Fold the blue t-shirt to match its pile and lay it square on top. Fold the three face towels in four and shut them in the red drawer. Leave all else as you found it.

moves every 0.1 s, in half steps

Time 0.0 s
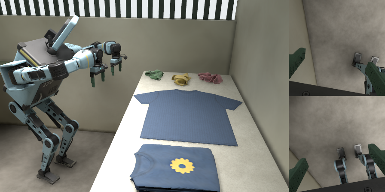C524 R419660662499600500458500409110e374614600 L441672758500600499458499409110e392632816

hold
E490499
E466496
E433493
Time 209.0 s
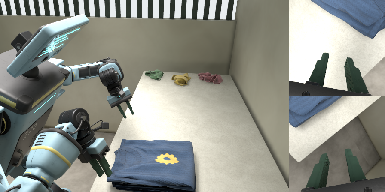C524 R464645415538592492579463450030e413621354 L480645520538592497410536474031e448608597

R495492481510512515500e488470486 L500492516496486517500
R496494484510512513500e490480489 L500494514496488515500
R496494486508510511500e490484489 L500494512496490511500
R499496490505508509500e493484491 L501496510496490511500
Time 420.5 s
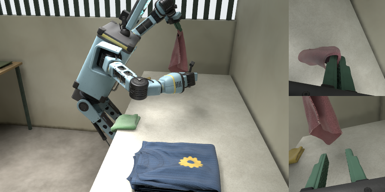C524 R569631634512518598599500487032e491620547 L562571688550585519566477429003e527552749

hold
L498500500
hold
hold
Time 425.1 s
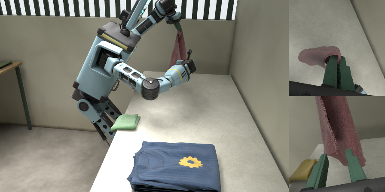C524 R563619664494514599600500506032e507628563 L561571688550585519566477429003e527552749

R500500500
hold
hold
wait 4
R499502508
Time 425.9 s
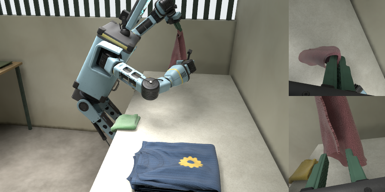C524 R563619664494514599600500506032e507628563 L561571688550585519566477429003e527552749

R498504516
R499504524
R500504530
R499506536
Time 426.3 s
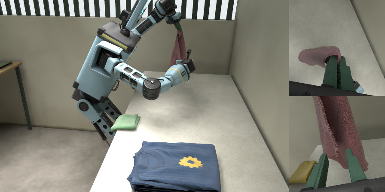C524 R563620670494514599600500506032e508629566 L561571688550585519566477429003e527552749

R497506539
R497506537
R498506533e512498515
R499506526e510498511
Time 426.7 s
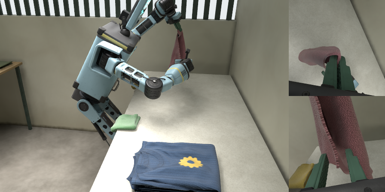C524 R562622677494514599600500506032e511629570 L561571688550585519566477429003e527552749

R499504520e507500509
Re503500506
R501500504
hold
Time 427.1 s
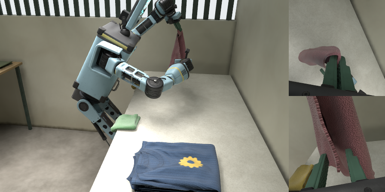C524 R562622680494514599600500506032e512629571 L561571688550585519566477429003e527552749

R500500500
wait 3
R500500498
hold
hold
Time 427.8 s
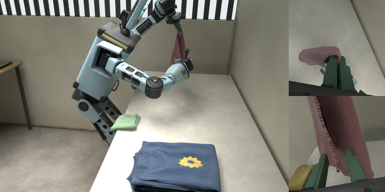C524 R562622679494514599600500506032e512629571 L561571688550585519566477429003e527552749

hold
R500500500500500500468
hold
hold
hold
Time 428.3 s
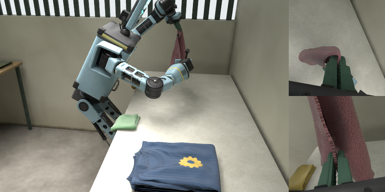C524 R562622679494514599600500506005e512629571 L561571688550585519566477429003e527552749

hold
hold
hold
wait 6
R497498496 L500502500502506502500
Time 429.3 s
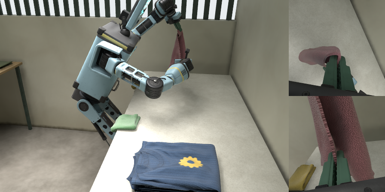C524 R562622679494514599600500506003e512629571 L561571688550585519566477429003e527552749

R497498492498502498500 L498502502503512504500
R497498490496504499500 L499502504504514503500
R497498490496502501500 L499504504504514501500
R497496490496502501500 L498504502506514501500
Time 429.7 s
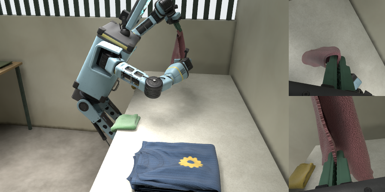C524 R561622677495516599600500505003e511628569 L561572689550585516559480422003e528553751

R497496490496502499500 L498504502506516503500
R496496488494504499500 L498504502506516503500
R496498488494504501500 L499504504504518503500
R496496488494502501500 L499504504506520503500
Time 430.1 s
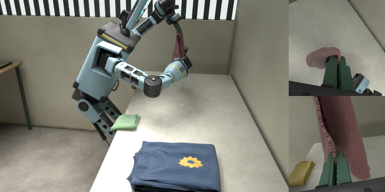C524 R561621675498520598600500502003e510625566 L561573689550585513550484415003e528554753

R496496488494502499500 L497506504506520503500
R496496484494504499500 L497506504507520505500
R494494485494504499500 L499506504507522505500
R494494485494504499500e491476481 L499506504509524505500
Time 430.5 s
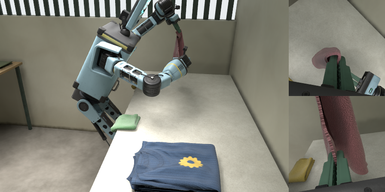C524 R560620672500525597600499500003e509622563 L560574690550586510536490407003e529556755

R494494485492506499500 L497508504508526503500
R494492483492506499500 L495508505509526505500
R493490481492504499500 L495508507509528505500
R491492481492504499500 L497508506511530505500
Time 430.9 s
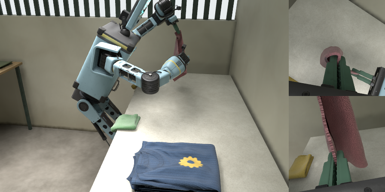C524 R558618669503530595600498497003e506617559 L559576691549587506520496402003e530558759

R493492481492506499500 L497508506511530505500
R493490479488508500500 L497510506511530505500e498506516
R493488475484508500500 L497510506510532503500
R491488475482508498500 L495510509512534502500
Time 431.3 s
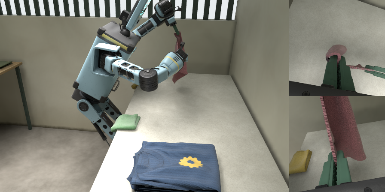C524 R557616664508539592600497492003e504611555 L559578693547588500493504400003e530560762

R491488475482510498500 L495510509512534502500
R490486473482510498500 L495510509512534502500
R490486471482510498500e482456484 L495510509512536502500
R490484473482510498500e482454486 L495510509512536502500e491498523
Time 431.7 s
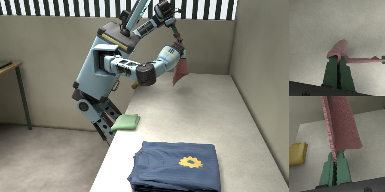C524 R555613659514549586599495486003e500602551 L558580694546589496471511405003e530564766

R488484473480510499500 L495510511514536502500e485492524
R488482473480510499500 L495508511514536502500e492502519
R490484473480510499500 L495510511512536502500e500512516
R491482475482510498500 L495510511512534502500
